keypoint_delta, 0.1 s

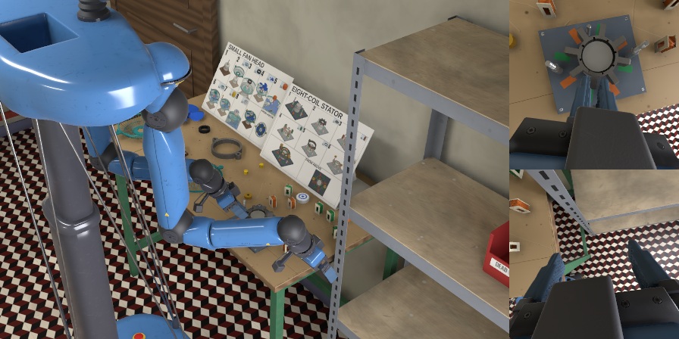R 182 1289 1361, 39 87 31, 61 0 -79, 94. L -41 1326 1650, 53 83 15, 26 0 -96, 14. Base. Camera 1403, 0 57 82, 100 0 0

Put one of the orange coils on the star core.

R500500500 L506469512499500502498500502 B500500500
